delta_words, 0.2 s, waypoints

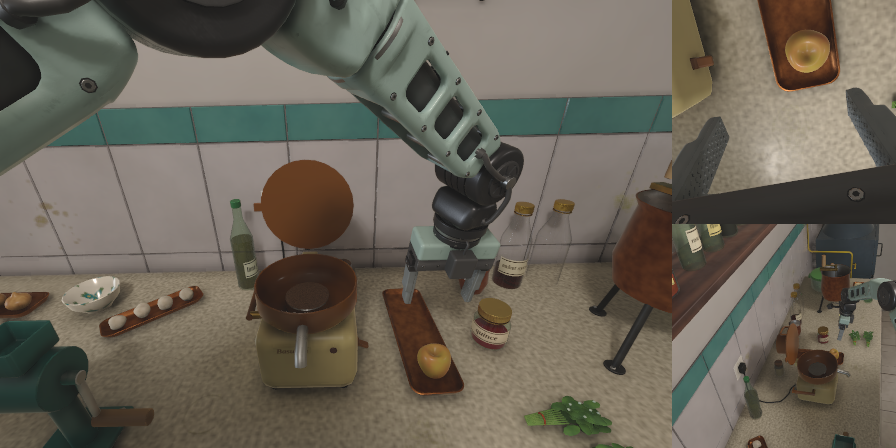R 159 316 407, -5 98 18, 100 4 6, 89. Camera 541, -1 42 91, 100 2 0

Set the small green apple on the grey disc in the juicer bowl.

R right 19 down 54 away 6 tipaway 3 cw 2 tipright 1
